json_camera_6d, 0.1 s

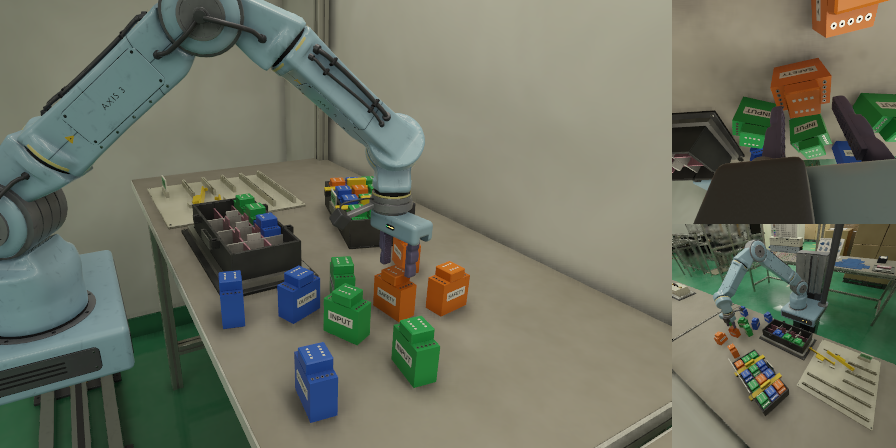R 89 57 804, -1 93 37, 59 31 -74, 48. Base. Camera 441, 1 -93 -38
{"arm": {"position": [0.089, 0.057, 0.804], "rotation": [0.805, -0.216, 0.553, 0.594, 0.306, -0.744], "gripper": 0.048}, "base": [0.000, 0.000, 0.000]}

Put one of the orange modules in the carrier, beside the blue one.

{"arm": {"position": [0.090, 0.074, 0.808], "rotation": [0.805, -0.216, 0.553, 0.594, 0.306, -0.744], "gripper": 0.048}, "base": [0.000, 0.000, 0.000]}
